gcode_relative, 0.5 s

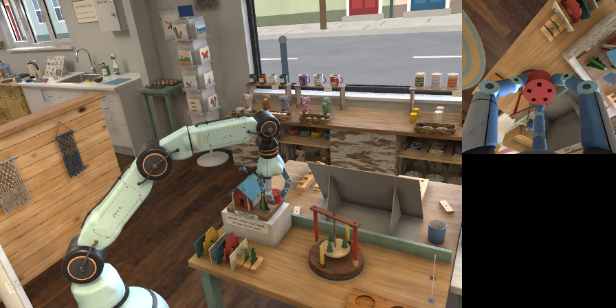R -340 -536 316, 0 0 -100, 46 -89 0, 44, tips 0 -29 146, 26 16 146, -26 16 146. Base. Camera -1063 272 987, 68 -61 -42, -71 -69 -14

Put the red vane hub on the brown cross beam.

G91 G1 X0.0 Y0.0 Z0.0 A0.0 B0.0 C0.0 S29.1
M100 (base) -16.2 8.3 1.1
